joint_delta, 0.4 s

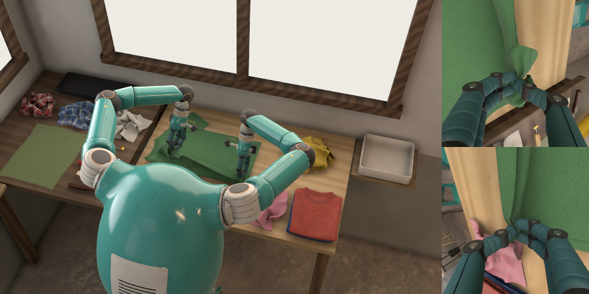R joints 87 46 -73 85 104 -96 57, 422 -134 802, -50 1 -87, 87 0 -50, 0, tips 0 -6 142, 12 8 145, -12 7 144. L joints 98 47 -81 82 106 -99 40, 453 156 840, -44 13 -89, -86 24 46, 0, tips 0 5 142, 12 -8 144, -12 -8 145. Torso joints 430. Base. Camera -800 -470 2407, 63 21 -75, 30 -95 -2

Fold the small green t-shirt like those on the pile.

R494540505601461543554500t500515492i500486494m500488494 L507597507670493588655500t500485492i500513494m500513494 B500500500
